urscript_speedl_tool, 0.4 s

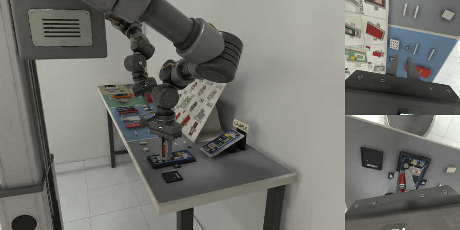R -25 390 817, 0 100 1, -74 0 67, 15. L -96 297 1141, 32 94 15, -90 35 -26, 22. Base. Camera 430, 0 29 96, 100 0 0

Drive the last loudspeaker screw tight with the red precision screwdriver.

speedl(in_tool([0.000, 0.000, -0.010, 0.00, 0.00, -0.08]), a=5) # right
rq_move(254) # right
speedl(in_tool([0.000, 0.000, 0.000, 0.00, 0.00, 0.00]), a=5) # left
rq_move(204) # left
set_base([0.000, 0.000, 0.000])
